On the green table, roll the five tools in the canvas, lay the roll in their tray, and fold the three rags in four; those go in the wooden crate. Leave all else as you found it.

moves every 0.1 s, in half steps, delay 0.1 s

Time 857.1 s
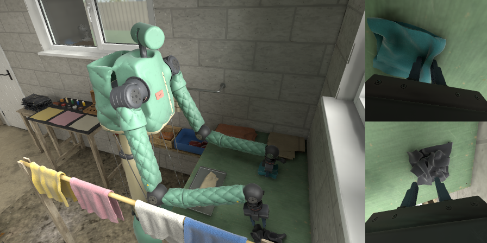C532 R581767420523597491590476464040e450747456 L630798533502600506463507407019e520746597

L498498504500500500492
L497498503500500500493
L499500502500500500493
L499500502500500500494
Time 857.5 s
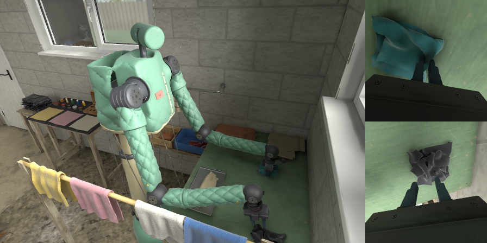C532 R581767420523597491590476464040e450747456 L630797533503600506463506407010e520746597

L499500502500500500495
L497500503500500500495
L497500503500500500495
hold
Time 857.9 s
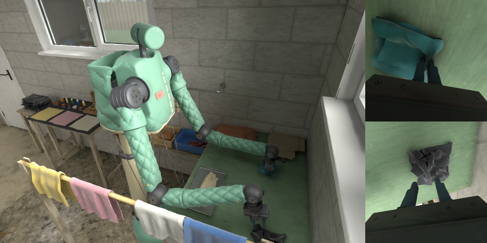C532 R581767420523597491590476464040e450747456 L630797533503600506463507407006e520746597

L499500502
hold
L499498502
L499494502499500502490
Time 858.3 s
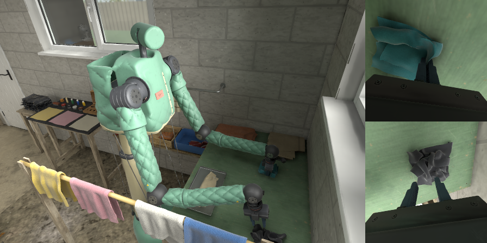C532 R581767420523597491590476464040e450747456 L630797533503600506463507407004e520746597

L499488502
L499484502
L498482504
L498482506
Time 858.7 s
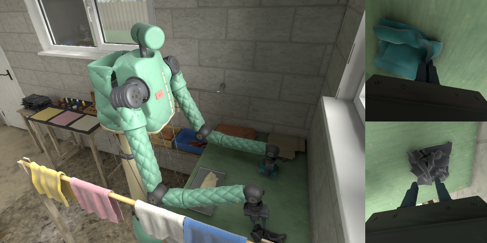C532 R581767420523597491590476464040e450747456 L630796533502600506463506407003e521746597

L499480506
L500480504498500499500
L500480504
L500482504
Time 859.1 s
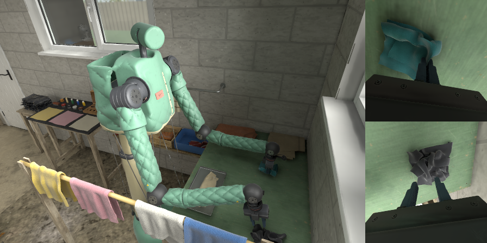C532 R581767420523597491590476464040e450747456 L630792534502600505463505407003e521746598

L501480507
L501480507
L501480507498500499500
L501480509
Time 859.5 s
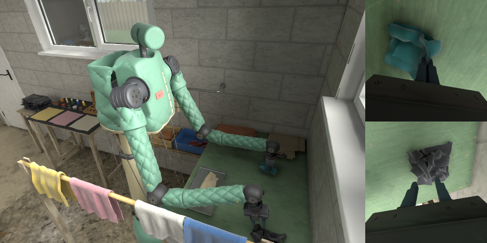C532 R581767420523597491590476464040e450747456 L630789534502600505463505407003e521746598

L502480512496500498500
L501480513
L501480513499500497500
L501478513499500497500
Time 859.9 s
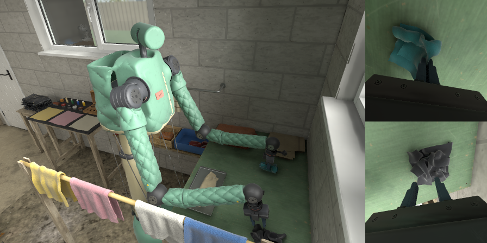C532 R581767420523597491590476464040e450747456 L631785536503600503463504407003e521746600

L503480514
L502486512498500499500
hold
hold
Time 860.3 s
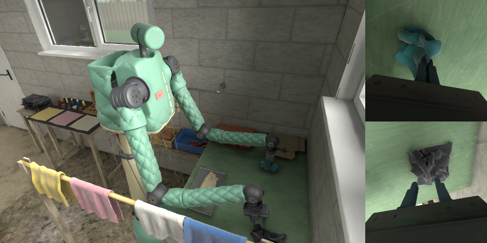C532 R581767420523597491590476464040e450747456 L631782538505600502463504407003e521747601

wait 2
L501490509
L501482513499500497500
L500476515
L498476514500500496500
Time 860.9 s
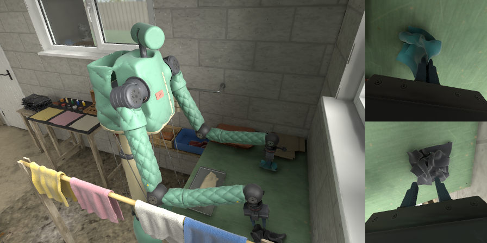C532 R581767420523597491590476464040e450747456 L632780540506600502463504407003e521747602

L497476512
L495476511499500497500
L494474508499500497500
L492474509500500496500
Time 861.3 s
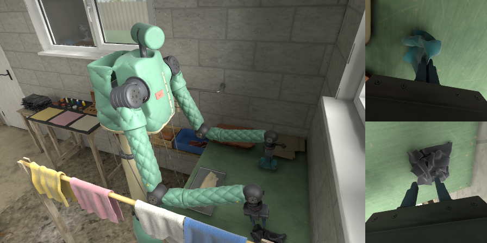C532 R581767420523597491590476464040e450747456 L631776542508600502463504407003e520747604

L490474509
L490476509501500498500
L489474506500500496500
L485474504501500492500
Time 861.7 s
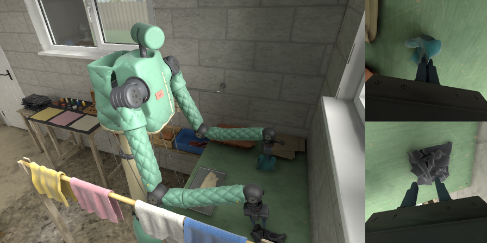C532 R581767420523597491590476464040e450747456 L629771543510599502463505407003e519748606

L481472505501500492500
L479472504503502493500
L477472503503502493500
L474472500501500492500
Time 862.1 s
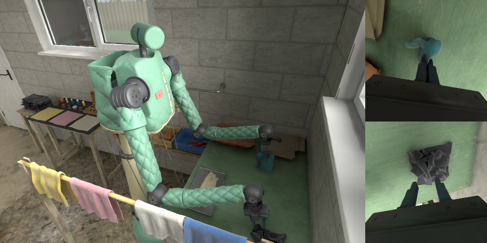C532 R581767420523597491590476464040e450747456 L626765543516599503463509408003e516750608

L468472499501500492500
L466472498501500492500
L464470498501500492500
L465472496503500493500
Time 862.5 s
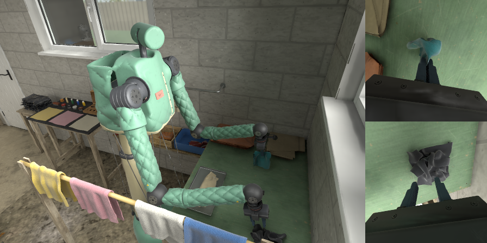C532 R581767420523597491590476464040e450747456 L618759543522597504463512408003e511752610

L476480496
hold
hold
hold
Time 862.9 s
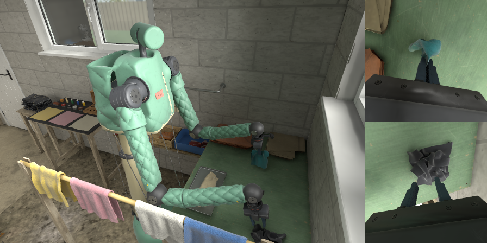C532 R581767420523597491590476464040e450747456 L615757542524597505464514408003e509752610

hold
hold
hold
L498496506
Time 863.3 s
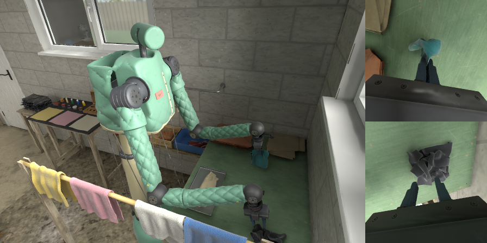C532 R581767420523597491590476464040e450747456 L615757542524597505464514408003e509752610

hold
L498498504
hold
hold
hold
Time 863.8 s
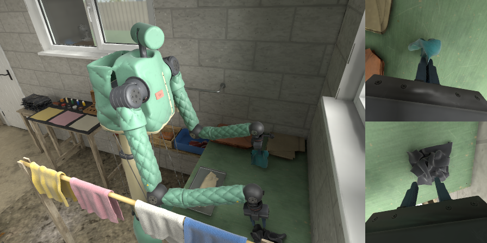C532 R581767420523597491590476464040e450747456 L615757542524597505464514408003e509752610

B498500500
B492500500
B484500500
B476500500
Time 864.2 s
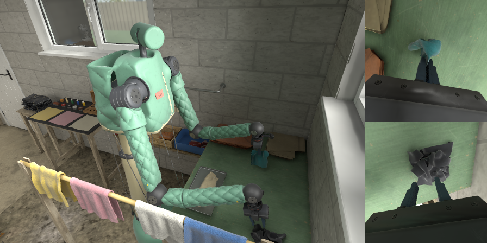C532 R580768420522597491590476464040e449747457 L615757542524597505464514408003e508752611

B468500499
B461500499
B454500499
B448500500
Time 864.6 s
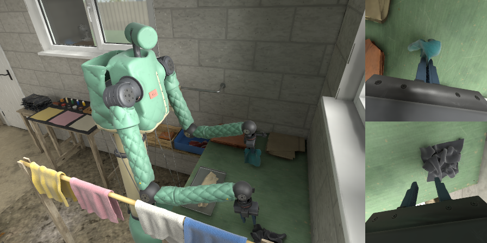C532 R565767425523597491590476464040e432747463 L600757548524597505463514408003e491753617

B443500500
B437500499
B434500499
B429500499
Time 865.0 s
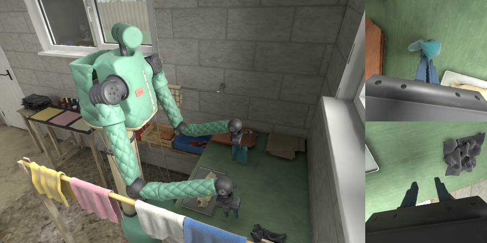C532 R546767433523597491590476464040e415747470 L581757555524597505463514408003e475753624

B428500499
B426500499
B424500499
B424500499
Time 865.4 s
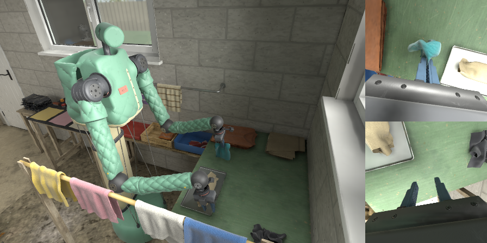C532 R518767444523597491590476463040e388747481 L553757566524597505463514408003e448752635

B426500499
B427500499
B430500499
B433500499
